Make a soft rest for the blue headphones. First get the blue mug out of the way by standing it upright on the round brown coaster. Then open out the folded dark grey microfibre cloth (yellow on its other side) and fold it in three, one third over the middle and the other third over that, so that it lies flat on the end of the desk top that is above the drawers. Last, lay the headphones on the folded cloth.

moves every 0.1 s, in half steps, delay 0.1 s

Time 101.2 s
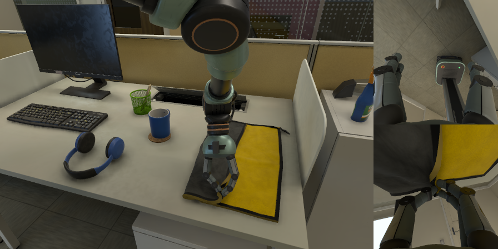C532 R517619361502586450595482473000t500495645i512509646m488510646e507507341 L274593377500600500589500545126t500575645i512426647m488426647e309549307

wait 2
R498498498
hold
Rt500514493i500488495
Rt500504496i500496497m500497498
Rt500489500i500507500m500507500
Rt500481500i500513500m500512500
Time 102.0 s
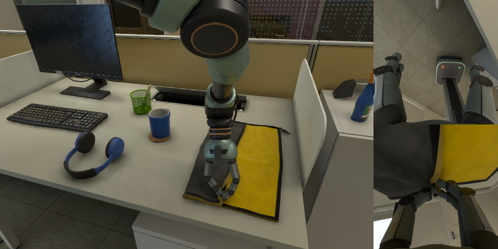C532 R518621361501588452595484474000t500495645i512509646m488510646e507508340 L274593377500600500589500545126t500575645i512426647m488426647e309549307

Rt500480501i500515501m500514501
Rt500487501i500510501m500509501
Rt500496500i500504500
Rm500501500
R500490498500500504500
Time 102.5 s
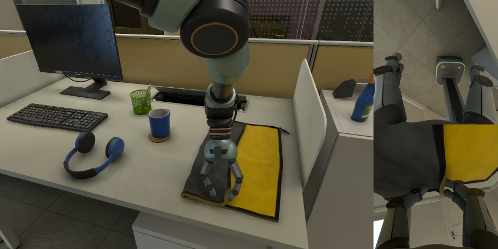C532 R518621361501587452595484474031t500475645i512523647m488523647e507508340 L274593377500600500589500545126t500575645i512426647m488426647e309549307

R502468498496502514500
R508446496492504520500
R526436490486502514500
R550444482488500504500
R574474472500504498500
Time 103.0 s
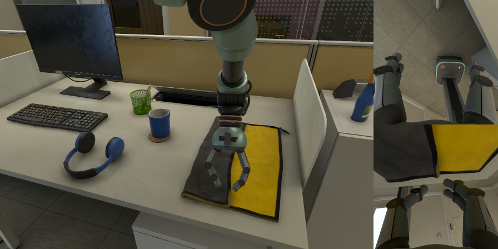C532 R521611360492584446596492473030t500476645i512523646m488523646e509499346 L274593377500600500589500545126t500575645i512426647m488426647e309549307

R590502462514508492500
R598514456522508490500
R590514460524506490500
R572512470522504492500
R548508480518502494500
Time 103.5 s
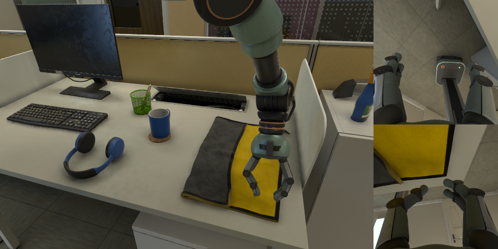C532 R546612350494591459594490466030t500476645i512523646m488523646e510497342 L275593377500600500589500545126t500575645i512426647m488426647e309549307

R524502488
hold
R500498498
hold
R498498498502500500500
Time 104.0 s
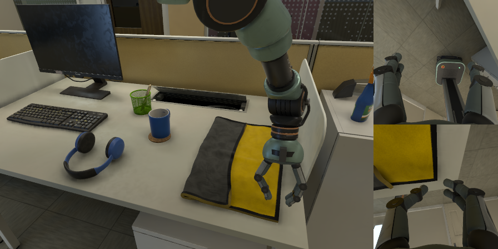C532 R551613349496593464593491465030t500476645i512523646m488523646e510498339 L274593377500600500589500545126t500575645i512426647m488426647e309549307

hold
hold
R498512496506504498500
R498528492512508494500
R496538492518508492500
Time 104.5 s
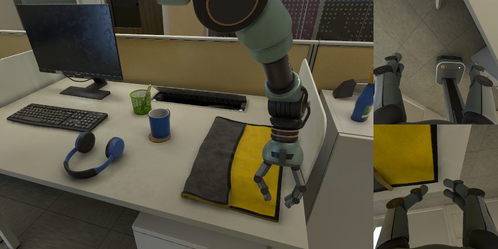C532 R551615349496595468592491463030t500476645i512523646m488523646e511499338 L274593377500600500589500545126t500575645i512426647m488426647e309549307

R496540494518506492500
R498536496516502492500
R498530496512500494500
R498516496508500496500
R500506498t500499501
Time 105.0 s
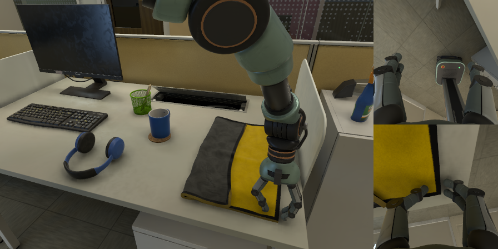C532 R550624348501598480590491458029t500477644i512523646m488523646e510504331 L274593377500600500589500545126t500575645i512426647m488426647e309549307

Rt500502501i500495500m500496500
hold
Rm500496500
Rt500502501i500495500m500495500
Ri500495500
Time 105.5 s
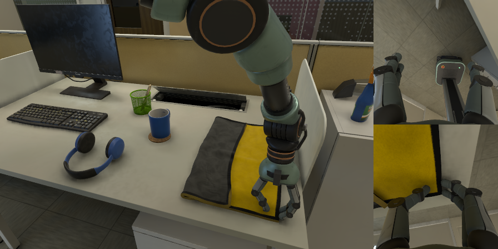C532 R550624349501598482590491458021t500481644i512518646m488520646e510504331 L274593377500600500589500545126t500575645i512426647m488426647e309549307

Rm500496500
Rt500501501i500495500m500495500
Rt500501502i500495500
Rt500501502i500495500m500495500
Rt500502501i500495500m500495500
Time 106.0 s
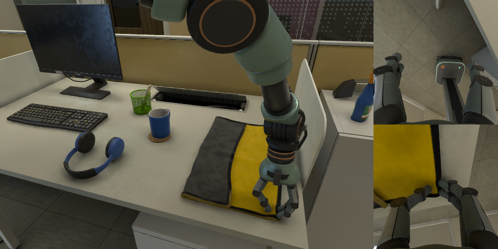C532 R550624349501598482590491458012t500484644i512512647m488513646e510504331 L274593377500600500589500545126t500575645i512426647m488426647e309549307

Rt500502501i500495500m500495500
Rt500503501i500495500m500495500
Ri500495500m500495500
Rt500503501i500495500m500495500
Rt500498501i500494500m500494500
Rt500498500i500493499m500493499
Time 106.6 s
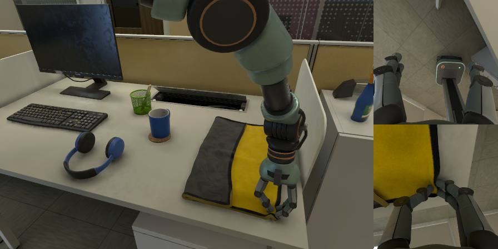C532 R550624349502598482590491458003t500487645i512507647m488508648e510504331 L274593377500600500589500545126t500575645i512426647m488426647e309549307

Rt500501500i500497499m500496499
Rt500508497i500494497m500493496
Rt500514495i500490495m500489494
Rt500517492i500487493m500485492
Rm500486493
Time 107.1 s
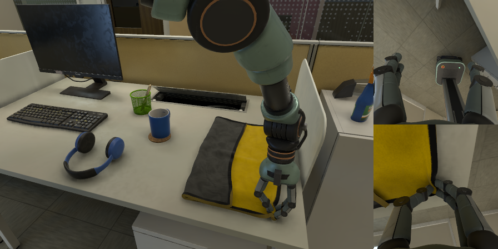C532 R550624349502598482590491458000t500488645i512504646m488505647e510504331 L274593377500600500589500545126t500575645i512426647m488426647e309549307

Rt500515493
R498492498494498502500
R494472500484498506500
R494454504478498510500
R492446506476500510500t500510497i500492497m500493497
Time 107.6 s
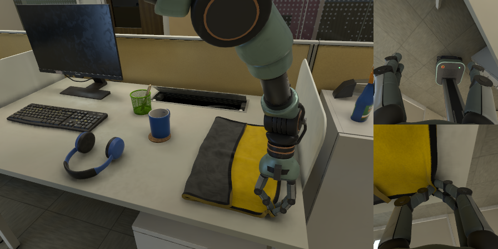C532 R550621349499597475591490460000t500489644i512504646m488503646e510502333 L275593377500600500589500545126t500575645i512426647m488426647e309549307

R492456504482500506500t500506498i500495498m500496498
R494476500
hold
hold
hold
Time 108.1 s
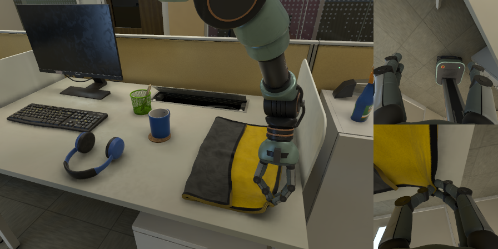C532 R548614350496594465591490461000t500490645i512505646m488504646e511498339 L274593377500600500589500545126t500575645i512426647m488426647e309549307

hold
R500498496498500500500
R500500498
hold
hold
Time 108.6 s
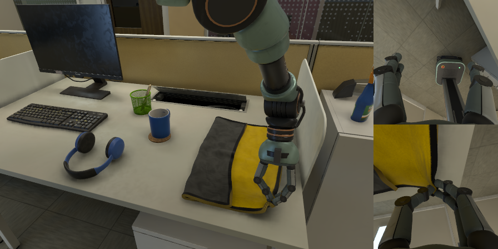C532 R549614350495593464591489461000t500490645i512505646m488504646e510499339 L274593377500600500589500545126t500575645i512426647m488426647e309549307

hold
hold
R480484504490502504500
R462470510480506506500
R444460516474504508500
R432456522472502512500
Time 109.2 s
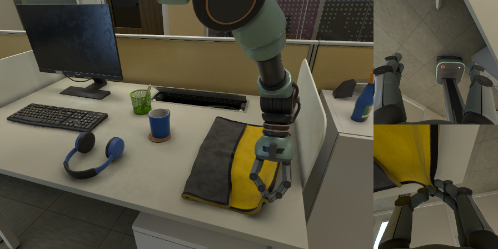C532 R545611351493590458591489460000t500490645i512505646m488504646e510498341 L274593377500600500589500545126t500575645i512426647m488426647e309549307

R422462526474500514500
R418474526480500514500
R416488526488500512500i500494498
R416502528496500510500
R420520524504502510500
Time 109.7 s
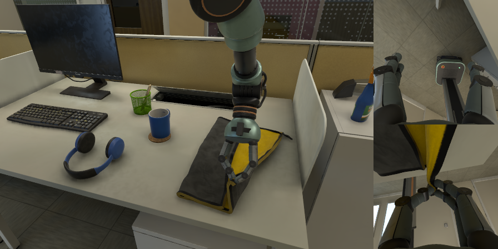C532 R526604357484579441592490462000t500490645i512505646m488504646e508496348 L274593377500600500589500545126t500575645i512426647m488426647e309549307

R426534522512504508500
R442546516516506504500
R460552510518508498500
R472550506516508496500
R484540502512504494500
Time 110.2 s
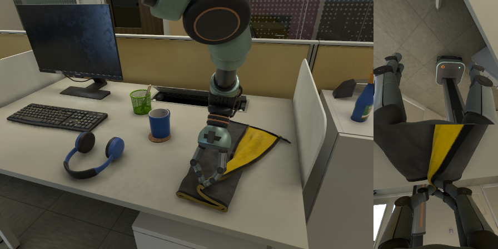C532 R506614364478583449591499458000t500489645i512504647m488504646e508505343 L274593377500600500589500545126t500575645i512426647m488426647e309549307

R492522500508502496500
hold
R500498498
hold
hold
hold
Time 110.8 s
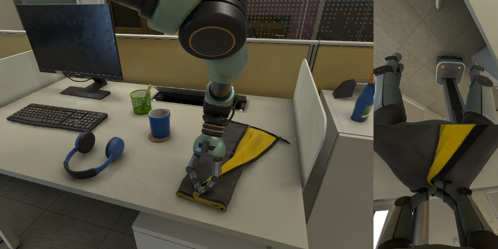C532 R504620365479586454590499456000t500489645i512504647m488504646e507509340 L274593377500600500589500545126t500575645i512426647m488426647e309549307

Rt500502499i500499499m500500499
Rt500494500i500510500m500510500
Rt500488500i500517500m500518500
Rt500487501i500518500m500518501
hold
Ri500506500
